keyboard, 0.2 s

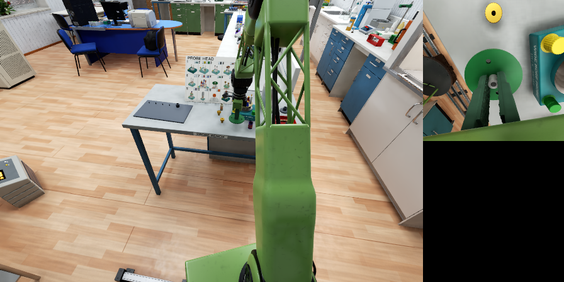R 144 616 838, 0 100 0, 24 0 97, 14. Base. Camera 679, 0 69 73, 100 0 0

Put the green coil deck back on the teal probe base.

> r47 x5
